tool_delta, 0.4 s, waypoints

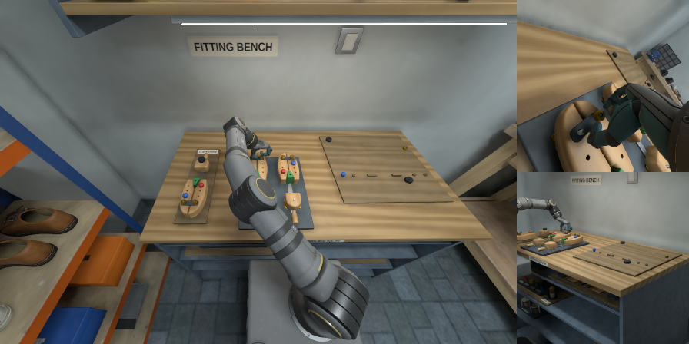R 14 560 566, 0 100 0, 95 0 32, 18, tips 13 18 90, 14 61 91, 5 37 62. Base. Head 0 49. Camera 623, 0 76 65, 100 0 0

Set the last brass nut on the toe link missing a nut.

R504538476500500488501t500500501i500501500m500500500 B500500500
